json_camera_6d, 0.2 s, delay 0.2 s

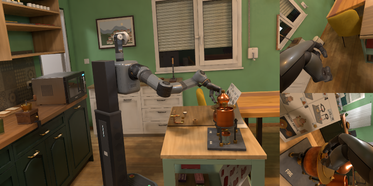R 541 58 1823, 3 94 -33, 99 -6 -8, 16, tips 17 31 123, 25 64 124, 6 64 124, -13 40 60. L -9 -115 2649, 8 98 20, -81 18 -56, 17, tips 17 -23 108, 26 -69 109, 6 -44 75, -13 -40 67. Base. Camera 1464, -8 -98 -20
{"right": {"position": [0.541, 0.058, 1.823], "rotation": [0.096, 0.326, 0.940, 0.995, -0.059, -0.082], "gripper": 0.016, "thumb": [0.017, 0.031, 0.123], "index": [0.025, 0.064, 0.124], "middle": [0.006, 0.064, 0.124], "ring": [-0.013, 0.040, 0.060]}, "left": {"position": [-0.009, -0.115, 2.649], "rotation": [0.587, 0.115, -0.801, -0.806, 0.178, -0.565], "gripper": 0.017, "thumb": [0.017, -0.023, 0.108], "index": [0.026, -0.069, 0.109], "middle": [0.006, -0.044, 0.075], "ring": [-0.013, -0.040, 0.067]}, "base": [0.000, 0.000, 0.000]}

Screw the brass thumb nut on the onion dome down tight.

{"right": {"position": [0.542, 0.058, 1.823], "rotation": [0.369, 0.344, 0.864, 0.918, 0.011, -0.397], "gripper": 0.002, "thumb": [0.018, 0.041, 0.121], "index": [0.025, 0.060, 0.123], "middle": [0.006, 0.058, 0.123], "ring": [-0.013, 0.042, 0.056]}, "left": {"position": [-0.010, -0.114, 2.649], "rotation": [0.585, 0.115, -0.803, -0.807, 0.178, -0.563], "gripper": 0.017, "thumb": [0.017, -0.023, 0.108], "index": [0.026, -0.069, 0.109], "middle": [0.006, -0.044, 0.075], "ring": [-0.013, -0.040, 0.066]}, "base": [0.000, 0.000, 0.001]}
